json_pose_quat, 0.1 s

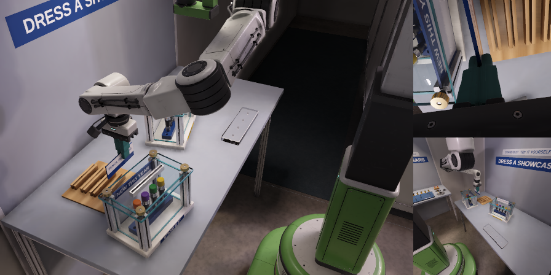R 616 300 190, 0 1 -100, 100 -2 0, 3. Base. Camera 37 965 906, 32 -72 -61, -91 -42 1
{"arm": {"position": [0.616, 0.300, 0.190], "rotation": [0.002, -0.714, -0.700, -0.002], "gripper": 0.003}, "base": [0.000, 0.000, 0.000]}

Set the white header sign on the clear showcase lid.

{"arm": {"position": [0.586, 0.317, 0.228], "rotation": [-0.001, -0.723, -0.691, 0.001], "gripper": 0.000}}
